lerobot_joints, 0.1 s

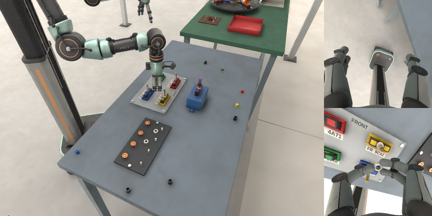R joints 9 18 87 15 -96 99, 462 -365 903, -1 -5 -100, -17 -98 5, 9, tips 0 -15 130, 12 11 131, -12 11 131. L joints 19 4 93 4 -111 108, 509 258 994, 0 0 -100, 31 -95 0, 126, tips 0 75 145, 12 -74 147, -12 -74 147. Torso joints 885. Base. Camera 330 -1106 1512, 15 70 -70, 98 -21 0
{"right_j1.pos": 8.6, "right_j2.pos": 18.2, "right_j3.pos": 86.6, "right_j4.pos": 15.3, "right_j5.pos": -95.6, "right_j6.pos": 98.5, "right_grip.pos": 7, "right_thumb_x.pos": 0.0, "right_thumb_y.pos": -15.1, "right_thumb_z.pos": 129.7, "right_index_x.pos": 11.5, "right_index_y.pos": 10.9, "right_index_z.pos": 130.7, "right_middle_x.pos": -11.5, "right_middle_y.pos": 11.1, "right_middle_z.pos": 130.8, "left_j1.pos": 18.8, "left_j2.pos": 3.5, "left_j3.pos": 92.9, "left_j4.pos": 3.6, "left_j5.pos": -111.4, "left_j6.pos": 108.5, "left_grip.pos": 100, "left_thumb_x.pos": 0.0, "left_thumb_y.pos": 75.1, "left_thumb_z.pos": 145.5, "left_index_x.pos": 11.5, "left_index_y.pos": -74.1, "left_index_z.pos": 146.5, "left_middle_x.pos": -11.5, "left_middle_y.pos": -74.1, "left_middle_z.pos": 146.5, "t1.pos": 884.7, "forward.pos": 0.0, "left.pos": 0.0, "turn_left.pos": 0.0}

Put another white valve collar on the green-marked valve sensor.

{"right_j1.pos": 11.6, "right_j2.pos": 7.2, "right_j3.pos": 86.9, "right_j4.pos": 3.3, "right_j5.pos": -98.4, "right_j6.pos": 88.7, "right_grip.pos": 0, "right_thumb_x.pos": 0.0, "right_thumb_y.pos": -12.1, "right_thumb_z.pos": 128.2, "right_index_x.pos": 11.5, "right_index_y.pos": 8.2, "right_index_z.pos": 129.3, "right_middle_x.pos": -11.5, "right_middle_y.pos": 7.9, "right_middle_z.pos": 129.2, "left_j1.pos": 18.8, "left_j2.pos": 3.6, "left_j3.pos": 93.0, "left_j4.pos": 3.6, "left_j5.pos": -111.4, "left_j6.pos": 108.5, "left_grip.pos": 100, "left_thumb_x.pos": 0.0, "left_thumb_y.pos": 75.2, "left_thumb_z.pos": 145.4, "left_index_x.pos": 11.5, "left_index_y.pos": -74.1, "left_index_z.pos": 146.5, "left_middle_x.pos": -11.5, "left_middle_y.pos": -74.1, "left_middle_z.pos": 146.5, "t1.pos": 884.7, "forward.pos": 0.0, "left.pos": 0.2, "turn_left.pos": 0.0}
